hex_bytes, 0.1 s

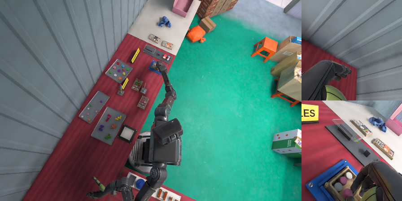R 307 1738 1000, -10 99 6, 8 -6 100, 3, tips 18 33 106, 18 58 108, 7 44 68, -10 41 61, -21 40 55. L -198 1336 -131, -90 17 39, 29 -42 86, 96, tips 15 12 123, 21 -106 124, 4 -106 125, -13 -107 122, -28 -104 102. Base. Camera 1761, 13 93 33, 99 -14 0

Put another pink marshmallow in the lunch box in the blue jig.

7FA7FC811800800800FC2800800800800800800800800800800800800800800800800800800800800800000800800800800800800800800800800800800800800800800800800
